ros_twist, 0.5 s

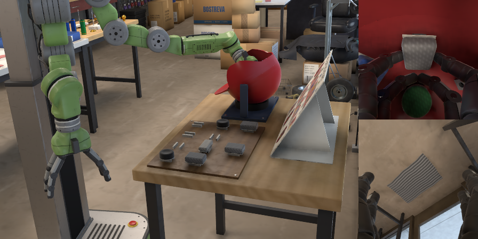R 260 -550 95, 0 0 -100, 78 63 0, 126, tips 18 -74 147, 18 74 147, -18 74 147, -18 -74 147. L 714 235 109, 56 -57 -60, -83 -38 -41, 41, tips 18 29 146, 18 -28 147, -18 -7 143, -18 7 143. Base. Camera 729 -1447 629, -20 91 -36, 98 19 -6

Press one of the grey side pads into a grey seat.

right_twist: {linear: {x: 0.000, y: 0.001, z: 0.001}, angular: {x: 0.00, y: 0.00, z: 0.00}}
right_gripper: {position: 0.126}
right_thumb: {thumb_x: 0.000, thumb_y: 0.000, thumb_z: 0.000}
right_index: {index_x: 0.000, index_y: 0.000, index_z: 0.000}
right_middle: {middle_x: 0.000, middle_y: 0.000, middle_z: 0.000}
right_ring: {ring_x: 0.000, ring_y: 0.000, ring_z: 0.000}
left_twist: {linear: {x: -0.071, y: 0.067, z: 0.061}, angular: {x: 0.08, y: -0.02, z: -0.05}}
left_gripper: {position: 0.055}
left_thumb: {thumb_x: 0.002, thumb_y: 0.009, thumb_z: 0.000}
left_index: {index_x: 0.000, index_y: -0.014, index_z: -0.002}
left_middle: {middle_x: 0.000, middle_y: -0.046, middle_z: 0.006}
left_ring: {ring_x: 0.000, ring_y: 0.047, ring_z: 0.007}
cmd_vel: {linear: {x: 0.000, y: 0.000}, angular: {z: 0.000}}
